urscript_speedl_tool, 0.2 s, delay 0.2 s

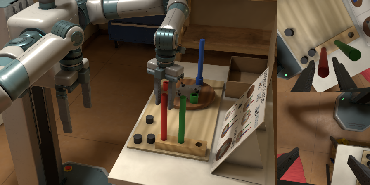R -196 614 936, 0 100 0, 30 -1 95, 128. L 83 731 1187, 0 100 0, 79 0 -62, 46. Base. Camera 944, -1 50 87, 100 2 0

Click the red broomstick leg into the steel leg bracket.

speedl(in_tool([0.000, 0.000, 0.000, 0.00, 0.00, 0.00]), a=5) # right
rq_move(0) # right
speedl(in_tool([0.002, -0.003, 0.001, 0.00, 0.00, 0.00]), a=5) # left
rq_move(243) # left
set_base([0.000, 0.000, 0.00])
